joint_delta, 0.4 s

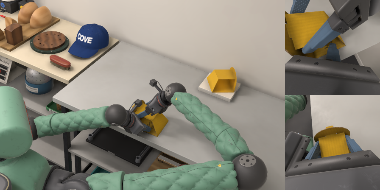R joints -37 108 37 120 -50 50 -48, 654 -336 60, 17 63 -76, 97 -26 1, 79. L joints 60 -3 -66 112 -150 89 44, 591 -373 17, 50 -57 -65, -75 -66 0, 0. Torso joints 454. Camera -713 -557 1256, 77 13 -63, 22 -97 7

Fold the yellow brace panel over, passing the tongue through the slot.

R470492513502537458468496 L498500497494504501498500 T499
